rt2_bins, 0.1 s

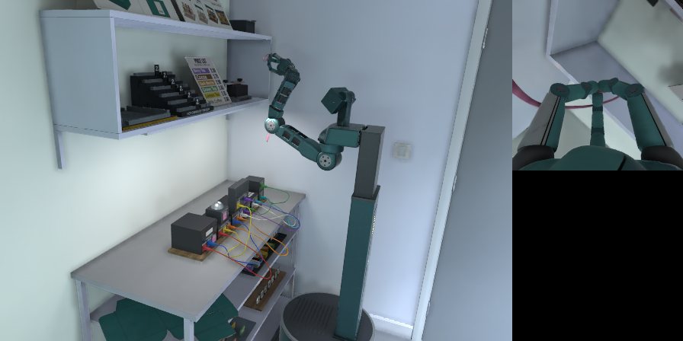R 488 -177 1650, 88 -36 32, 39 92 -3, 5, tips 0 -7 149, 8 4 150, -14 8 152. Base. Camera -278 1799 1671, 37 -88 -30, -92 -40 4

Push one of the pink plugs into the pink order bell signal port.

0 128 128 128 128 128 128 255 128 128 128 128 128 128 128 128 128 128 128 128
